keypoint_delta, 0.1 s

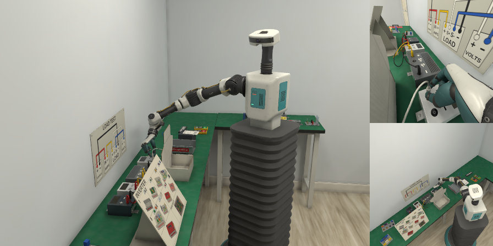R -216 820 1977, 30 83 -46, -76 -8 -65, 1, tips 14 35 124, 16 57 126, 6 45 63, -10 43 57, -22 42 51. Base. Camera 920, 0 30 96, 100 1 0

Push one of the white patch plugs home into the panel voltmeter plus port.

R500502500497500497504501503t501510497i502491497m500500500r499500499l500500500 B500500500
